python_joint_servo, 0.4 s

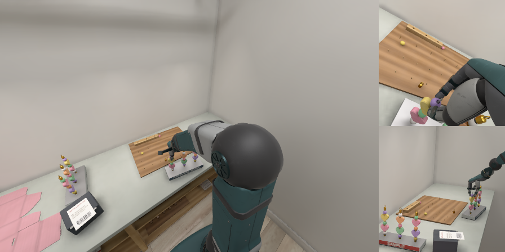R joints 1 1 130 11 12, 513 15 156, 2 12 -99, 98 -17 -1, 6, tips 15 31 124, 16 60 126, 6 44 67. Torso joints 568. Base. Camera 20 135 717, 74 -35 -57, -43 -90 0
arm.servo_j([0.014, 0.025, 2.272, 0.194, 0.202])
arm.gripper.move(0.006)
arm.move_thumb(0.015, 0.031, 0.124)
arm.move_index(0.016, 0.060, 0.126)
arm.move_middle(0.006, 0.044, 0.067)
torso.move(0.568)
base.move(0.000, 0.000, 0.000)

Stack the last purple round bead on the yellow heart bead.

arm.gripper.move(0.013)
arm.move_thumb(0.015, 0.025, 0.124)
arm.move_index(0.016, 0.067, 0.126)
arm.move_middle(0.006, 0.043, 0.068)
